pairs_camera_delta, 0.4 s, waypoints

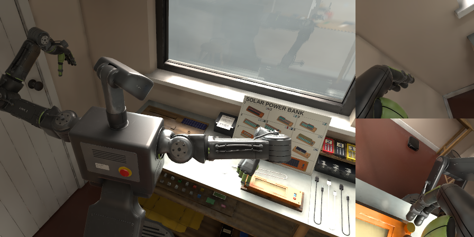R 322 286 1199, -4 80 60, -59 46 -66, 20, tips 15 29 125, 23 64 125, 6 65 125, -10 40 66, -22 39 60. L -543 -246 1280, -3 79 62, -24 59 -77, 96, tips 15 12 123, 21 -106 124, 4 -106 125, -13 -107 122, -28 -104 102. Base. Camera 1006, 3 -79 -62

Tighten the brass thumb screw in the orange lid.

R: position x=+1 y=+0 z=+0 rotation rx=+0.0 ry=+0.9 rz=+0.7 grip=-13 thumb thumb_x=+0 thumb_y=+8 thumb_z=+0 index index_x=+0 index_y=-8 index_z=+0 middle middle_x=+0 middle_y=-6 middle_z=+0 ring ring_x=+0 ring_y=+0 ring_z=+0 little little_x=+1 little_y=+0 little_z=-1 | L: position x=+0 y=+0 z=+0 | base forward=+0 left=+0 turn_left=+0.0
